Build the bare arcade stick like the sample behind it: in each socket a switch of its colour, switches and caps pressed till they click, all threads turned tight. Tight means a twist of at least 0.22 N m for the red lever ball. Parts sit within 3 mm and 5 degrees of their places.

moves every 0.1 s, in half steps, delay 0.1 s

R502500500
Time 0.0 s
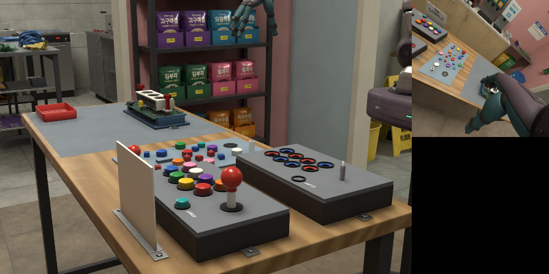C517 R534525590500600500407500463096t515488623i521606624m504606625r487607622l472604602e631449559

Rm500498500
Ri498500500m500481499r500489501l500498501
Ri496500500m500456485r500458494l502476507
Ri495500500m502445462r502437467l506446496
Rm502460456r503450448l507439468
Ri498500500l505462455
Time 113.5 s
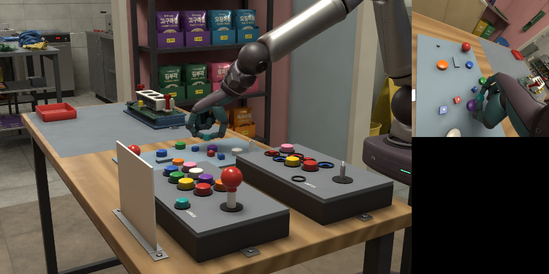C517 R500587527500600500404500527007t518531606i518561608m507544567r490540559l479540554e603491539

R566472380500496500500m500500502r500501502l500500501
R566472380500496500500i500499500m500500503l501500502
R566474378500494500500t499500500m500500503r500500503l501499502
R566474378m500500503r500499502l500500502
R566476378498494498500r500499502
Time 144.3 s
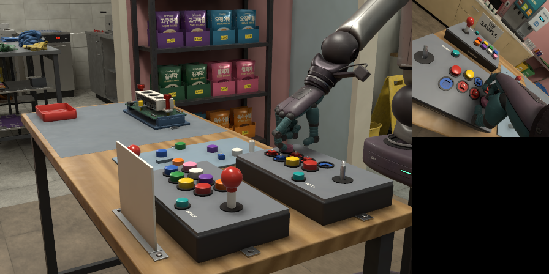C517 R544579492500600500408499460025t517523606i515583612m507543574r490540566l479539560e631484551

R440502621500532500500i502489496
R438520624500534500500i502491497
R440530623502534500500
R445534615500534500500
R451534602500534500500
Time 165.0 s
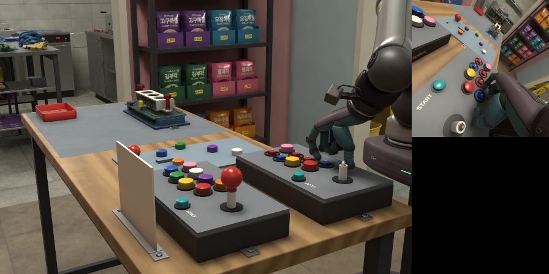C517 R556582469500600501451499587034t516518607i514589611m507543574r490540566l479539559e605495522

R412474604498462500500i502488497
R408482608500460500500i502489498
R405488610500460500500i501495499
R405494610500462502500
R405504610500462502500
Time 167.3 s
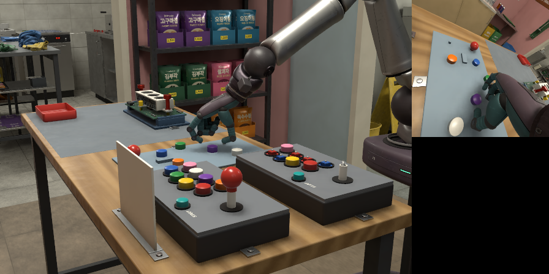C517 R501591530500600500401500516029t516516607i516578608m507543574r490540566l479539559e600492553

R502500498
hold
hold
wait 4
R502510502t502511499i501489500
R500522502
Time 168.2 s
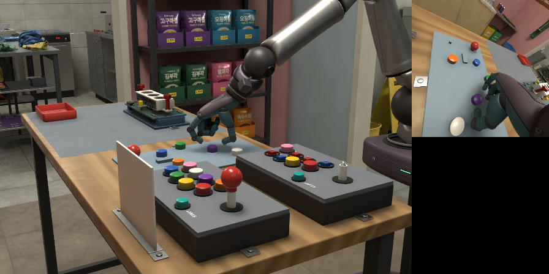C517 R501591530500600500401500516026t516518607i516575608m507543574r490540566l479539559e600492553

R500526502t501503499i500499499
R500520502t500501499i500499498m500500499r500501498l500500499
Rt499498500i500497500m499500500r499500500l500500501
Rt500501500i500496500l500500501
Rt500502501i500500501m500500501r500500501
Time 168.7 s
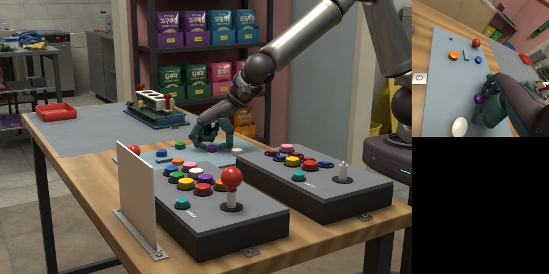C517 R501595530500600500401500516016t517525606i517568607m506543574r490540566l478539560e598493552

Rt500503500i500499500m501500500l501500499
Rt500503500l501500500
Rt500501499i500498499l500500499
Rt501503499i501495499m500500498r500500498l500501498
R502496500t501504498i501495498m500500497r500500497l501500497
R502488500t500502499i500498499m500500497r500500497l501500497
R509476493t500502500i500497500m500500497r500500497
R521460479i500498500m500500497r500500497l500500498
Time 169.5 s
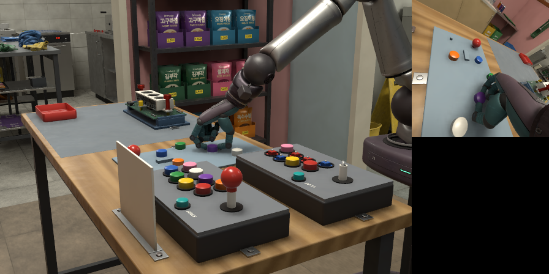C517 R501594530500600500401500516012t517528606i518566607m507543571r490540563l479539556e598492552

R543450456m500500497l500501498
R562448432t500501499m500501498r500501498
R579452416
R586456407r500501500
R589460404t500500499i500499500m500500501l500500501
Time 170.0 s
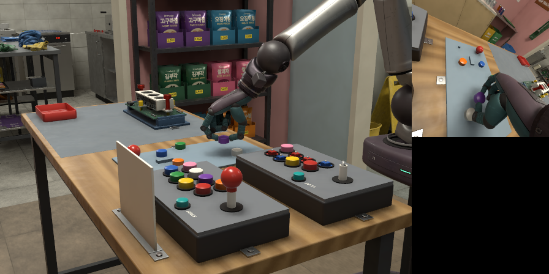C517 R511585519499600500401499516012t517528606i517566608m507544567r490541560l479540554e610488549

R589462404m500499502r499500502l500500502
R591464404t500499500m500499503
R591466404r500500502l500499502
R591474402m499500502r500500502
R591486402i500499499
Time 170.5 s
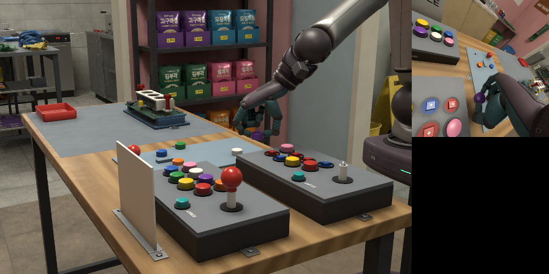C517 R529578498499600500401499516013t517526606i517566608m507543570r490541562l478540557e619486546

R588498406e498500488
R581508415
R567516429t500502500i501498499r500500499
R552522445t500503500i501497499m500500498r500500498l501501499
R536518463t500503499m501500497r500500497l501501498
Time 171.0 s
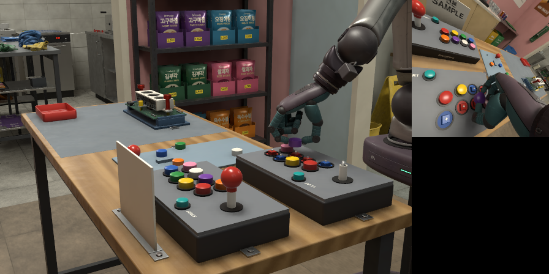C517 R546578480499600500401499516013t517527606i518566607m506543571r490541563l478539557e618486543

R521512481i500497499
Rt500502499r500501498
Rt500501500i500498500
Ri500499500m500500501r500500501
Rl500500501
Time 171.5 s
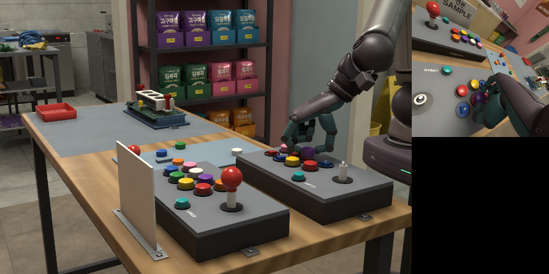C517 R549580476500600500401499516012t517527607i517566608m507543568r490542560l479540555e617486542

Rt499500499m499500502r500499502l500499502
Rm499500502r500500502
Rm500500502r500500502
Rm500500502l500500501
Rt501500500
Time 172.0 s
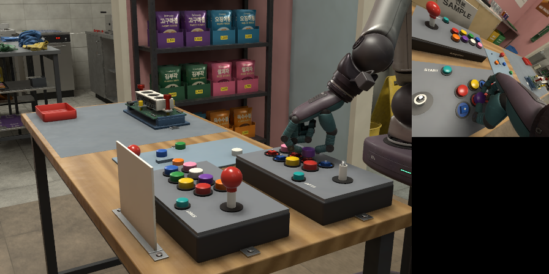C517 R549580476500600500401500516013t516527606i517566608m506543571r490541563l479539557e617486542

Rr500500501
Rl501500501
Rm500500501
hold
hold
R499498504
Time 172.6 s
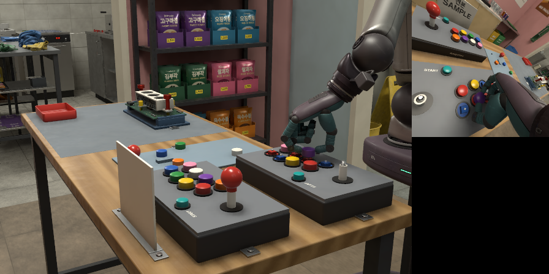C517 R549580476500600500401500516013t517527606i517566608m506543573r490541564l479539558e617486542

hold
Ri500499500
hold
R502498502
hold
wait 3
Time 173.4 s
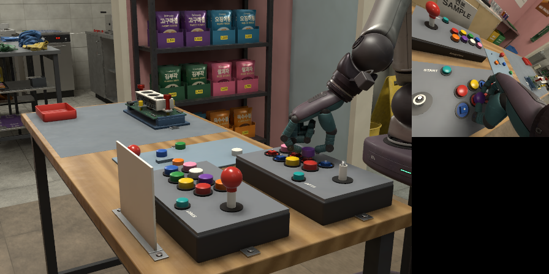C517 R549580476500600500401500516013t517527606i517566608m506543573r490541564l479539558e617486542

R501506504
R501514504
R501520504
R502520502
hold
hold
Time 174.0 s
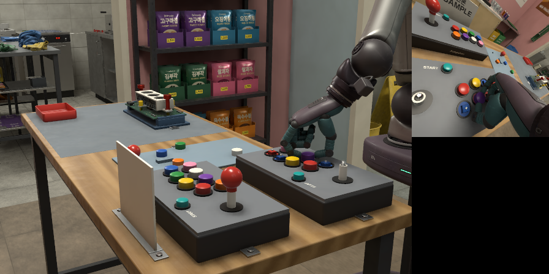C517 R549584476500600500401500516013t517527606i517566608m506543573r490541564l479539558e616487541

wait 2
Ri500499500
Ri500500501
Rt500498500i500502500
Rt500495501i500504499
Rt499495500i499505499
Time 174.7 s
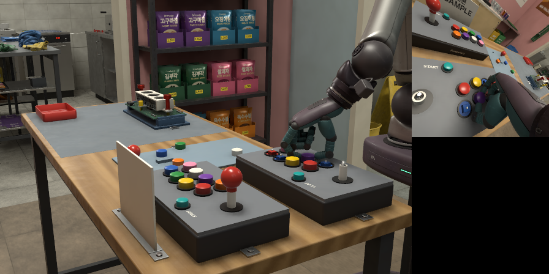C517 R549584476500600500401500516015t517526606i517567608m506543573r490541564l479539558e615487541

Ri499504500
Rm500500501r500500501l500500501
Ri500501500
hold
Rr500499501
R502488502
R504474501
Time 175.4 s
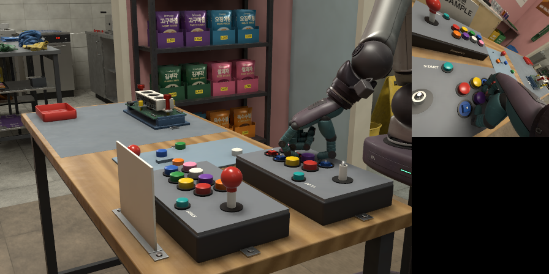C517 R549584476500600500401500516021t517521606i517572608m506543574r490540566l479539559e616487541

R516466498
R535472495
R544486492
R535500495
R518514499
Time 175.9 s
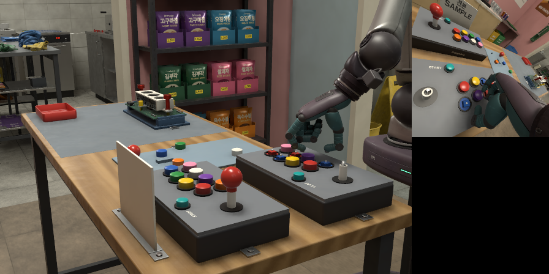C517 R554580475499600500401499516021t517521606i517572608m506543574r490540566l479539559e620486542

R504524501
R496534501
R493540503
R495542503
R497538504i499503505
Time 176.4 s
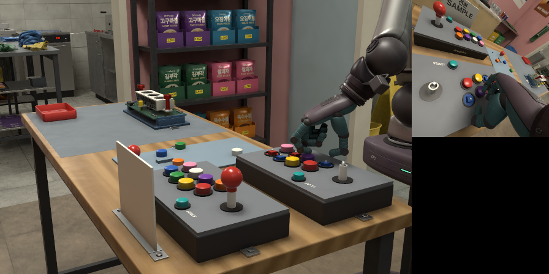C517 R554582475498600500401498516020t517521606i518569602m506543574r490540566l479539559e618486541

Ri498505507
hold
Ri498507509
Ri498508510
R502528500t500495501i497515511
R497500506t499495501i496517511
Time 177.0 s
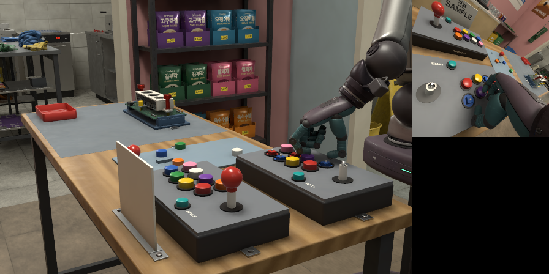C517 R554583475496600499401496517019t516521606i518568601m506543574r490540566l479539559e618486541

R486474514501498490500i496519510
R454468540501496492500t500499500i497519509
R420470567501494494500i497517505
R401476585501490496500i500498498
R394484592500490498500i502491496
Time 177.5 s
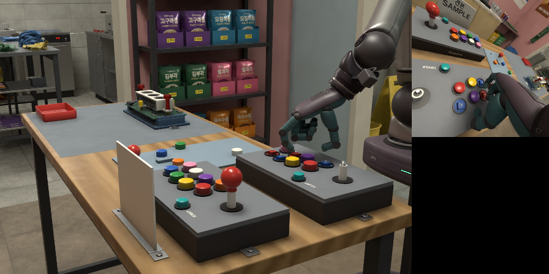C517 R546578481500600500401500514034t516517607i514588612m506543574r490540566l479539559e621485545

R393494594500490500500i502490496
R391502593500490500500
R391510593500490502500i500498499
R393516594500490502500e448512521
R393520594500490502500
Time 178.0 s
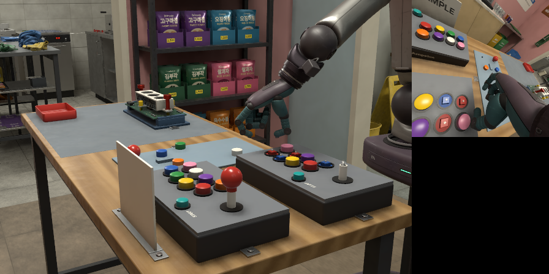C517 R524578500500600500400500506029t516517607i516577608m506543574r490540566l479539559e615486548

R393524594500490500500
R393524594500490500500
R394526592500490502500
R396526592500490502500
R398528590500490502500
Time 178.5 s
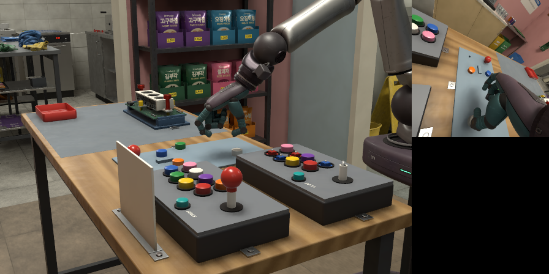C517 R502583519501600500400501499029t516517607i516577608m506543574r490540566l479539559e600492555

R405528585500492502500
R414528576500492502500
R428526562500490502500
R444524549500490502500
R467516530
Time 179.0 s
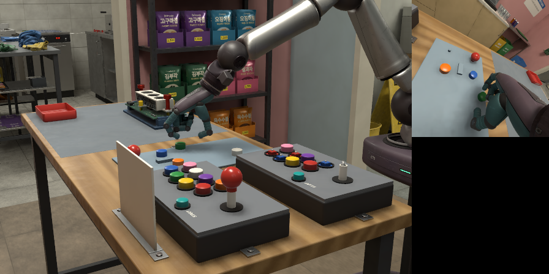C517 R484589535500600500400500492029t516517607i516577608m506543574r490540566l479539559e586500565

hold
R497502504
R500498500500500500500
Re497506508
R502498500
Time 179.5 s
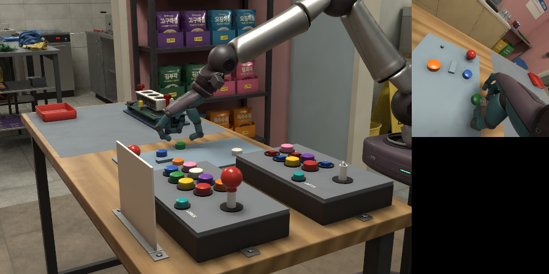C517 R480591538500600500401500490029t516517607i516577608m506543574r490540566l479539559e585502567

hold
hold
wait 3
R502498498
hold
hold
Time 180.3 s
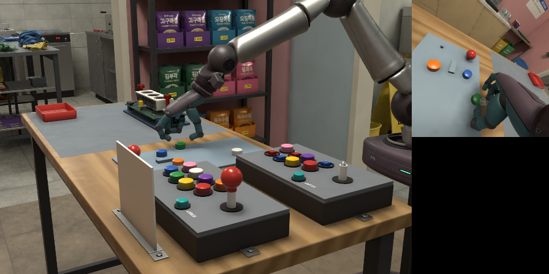C517 R480591537500600500400500490029t516517607i516577608m506543574r490540566l479539559e585502567

hold
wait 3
R500512500t500506499i501489500
R500522500
R500526500i501495500
R500520500i500497500
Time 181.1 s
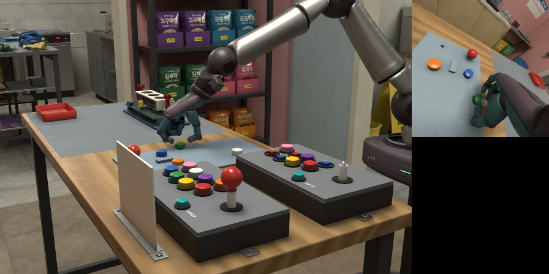C517 R480593537500600500400500490019t516522606i517568608m506543574r490540566l479539559e584503567

hold
R502504500i500498500
Ri500497499r500500499
Rt501504501i500499500r500501500
Rt501504500
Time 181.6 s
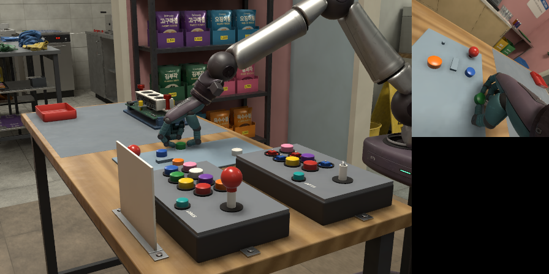C517 R480595537500600500400500490016t516523606i517566608m506543574r490540566l479539559e583504567

Rt501500500
R502496500t500501499i501496499r500500499
R502488500t500504499i501493498m500500497r500500497l500500497
R509476493500496500500t500506498i501493497l501500497
R521462479500492500500t500504499i500496498m500500497r500500497
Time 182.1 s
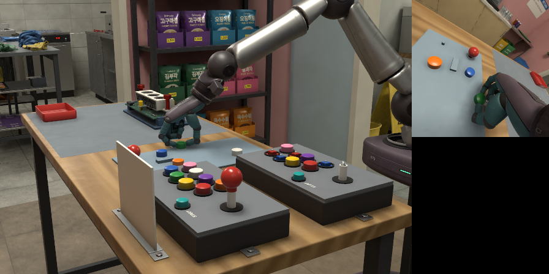C517 R480594537500600500401500490012t517526606i518564608m506543571r490541564l479539557e584503567

R542458460500484500500i501496499m500500497r500500497l501501498
R562458436500480500500t500502499m500500497l500500498
R578464420500476500500t500500499i500496499m500500497r500500497l500500498
R586468411500474500500i500497499m500501499r499501499l500501499
R590472408500472500500t500499500m500501501l500501500
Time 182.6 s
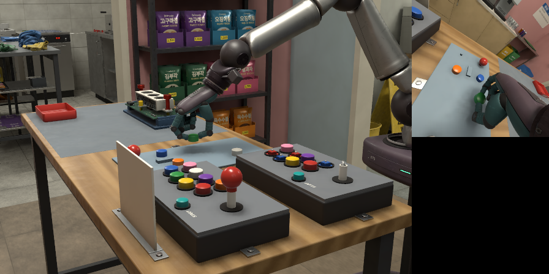C517 R492586524500600500403500476012t517526606i517564608m506543567r490541560l479540554e592497565

R590472408500472500500m500500502r500500502l500500502
R590474408500472500500m500500503e542476492
R590476408498474500500i500498499r500500502l500499502
R590478408498474498500m500500502r500500502
R590480408500474498500m500500502l500500502
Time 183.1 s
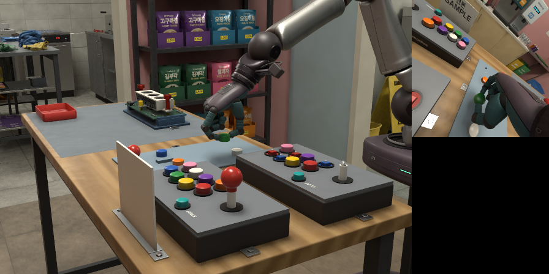C517 R510581505500600500409500458013t517526607i518564608m506544571r490541563l478539557e602491563

R590480408500474498500
R588482410500474500500r500500501
R585488413498472500500m500500501
R578496420498472500500
R566506435500474500500
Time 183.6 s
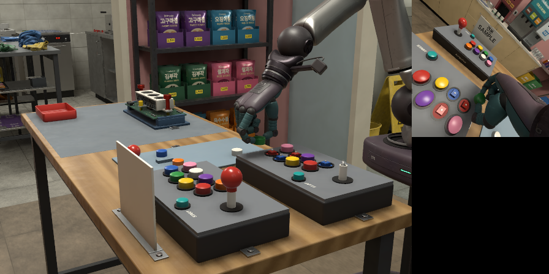C517 R528578486500600500419500441013t517526607i518564608m506543572r490541564l478540558e608489559

R552512447500476500500i500499500
R535514465500480500500r500500501
hold
hold
hold
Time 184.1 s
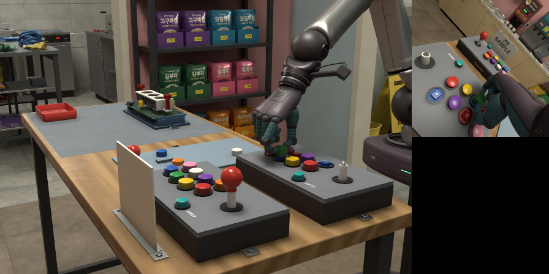C517 R535580479500600500427500432013t517526607i517564608m506543573r490541565l478540558e606489559

hold
R502498502
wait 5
R501498504
hold
hold
hold
hold
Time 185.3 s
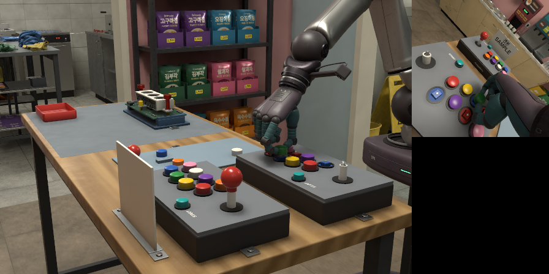C517 R535580479500600500427500432013t517526607i517564608m506543573r490541565l478540558e606489559

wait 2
R502506502
R504514503
R504520503
R502520500
hold
R502506502
